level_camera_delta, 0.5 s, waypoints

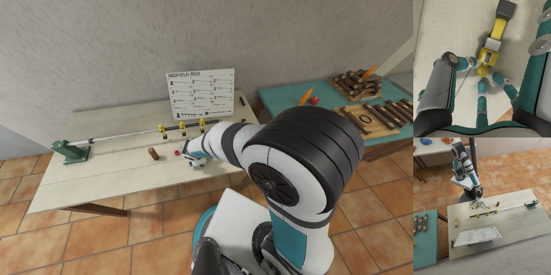R -37 720 327, 7 96 28, -22 29 -93, 42, tips 0 -29 147, 113 -37 129, 17 24 147, -17 23 147, -113 -36 129. Base. Camera 1563, 0 84 55, 100 0 0

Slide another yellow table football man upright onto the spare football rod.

R500502500501500500487t500507500i499500501m496494500r504495500l500500500 B500499500
